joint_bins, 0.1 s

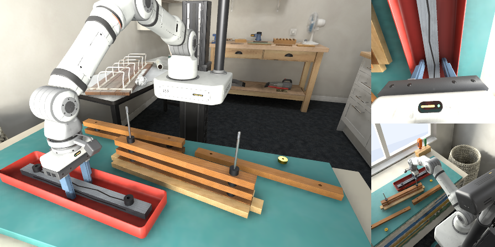R joints 2 63 65 0 52 -90, 748 -21 40, 0 0 -100, 100 -3 0, 44. Torso joints 546. Base. Camera 1041 370 429, -84 -30 -45, -34 94 1

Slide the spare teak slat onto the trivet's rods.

128 126 129 128 130 128 103 128 128 128 128
